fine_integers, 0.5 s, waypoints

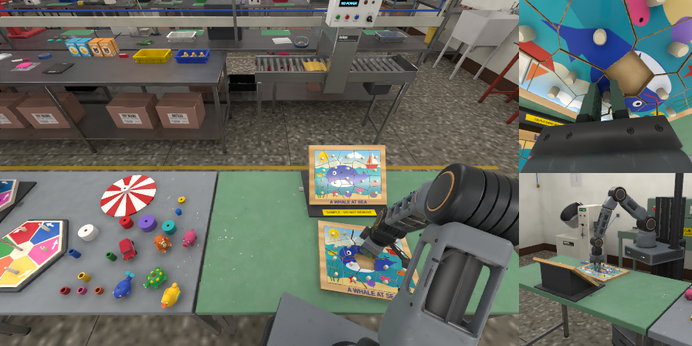R 450 -41 31, 0 0 -100, -92 39 0, 17. Base. Camera 13 197 775, 63 26 -74, 38 -92 0
45041,-4135,3120,-17352,26174,15,1744,0,0,0

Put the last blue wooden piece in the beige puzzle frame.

44974,-4143,3046,-17356,26178,19,2170,3,0,2
